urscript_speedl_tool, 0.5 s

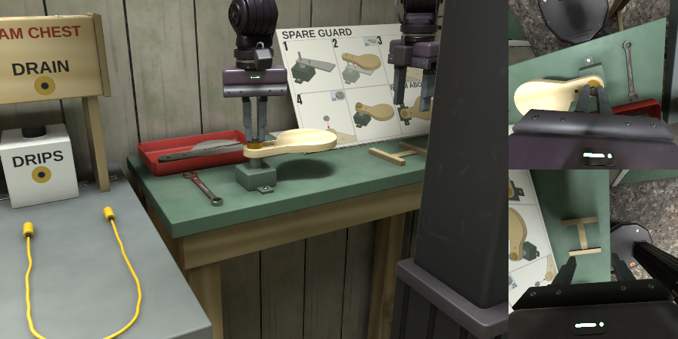R 319 201 922, 0 100 0, 42 0 -91, 64. L -3 230 804, 0 100 -1, -100 0 -8, 12. Base. Camera 330, -1 35 94, 100 2 0

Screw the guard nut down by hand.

speedl(in_tool([0.000, 0.000, 0.000, 0.00, 0.00, 0.00]), a=5) # right
rq_move(107) # right
speedl(in_tool([0.001, -0.001, 0.001, 0.00, 0.00, 2.00]), a=5) # left
rq_move(254) # left
set_base([0.000, 0.000, 0.000])
